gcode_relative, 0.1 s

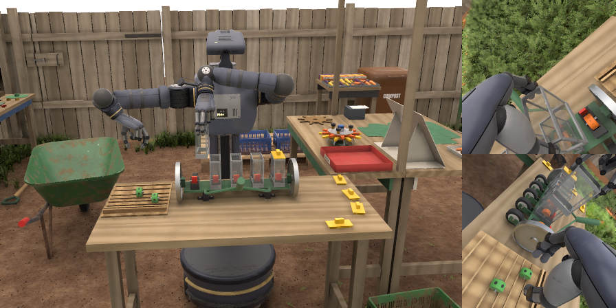R 422 -399 225, 0 0 -100, 3 100 0, 42, tips 15 18 124, 24 75 125, 6 75 125, -10 40 66, -21 39 60. L 453 -133 290, -1 1 -100, -99 14 1, 81, tips 15 1 124, 24 -96 125, 6 -96 125, -10 -43 56, -22 -42 51. Base. Camera 2091 -179 750, -94 9 -33, 10 99 -1

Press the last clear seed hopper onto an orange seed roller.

T1 G91 G1 X0.0 Y0.0 Z0.0 A0.0 B0.0 C0.0 S41.5
T2 G91 G1 X1.7 Y-9.6 Z-19.0 A-0.1 B-0.1 C1.6 S66.6
